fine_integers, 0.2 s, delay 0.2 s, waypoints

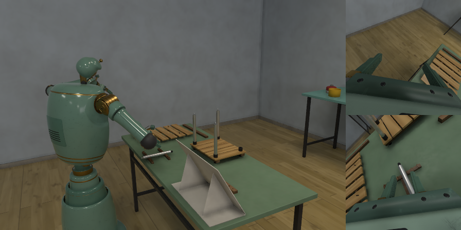R 410 -293 106, 66 -31 -68, -62 -74 -26, 38. L 533 407 364, 77 17 -61, 20 -98 -1, 110. Base. Camera -896 -1576 828, 72 63 -28, 65 -76 -4
41016,-29343,10624,26217,-11236,12463,3774,53286,40742,36364,-27222,-2743,-13354,11000,0,0,0

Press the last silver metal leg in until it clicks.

39801,-26973,8097,27346,-6675,10352,3774,53288,40691,36352,-27183,-2722,-13367,11000,-14,-5,0
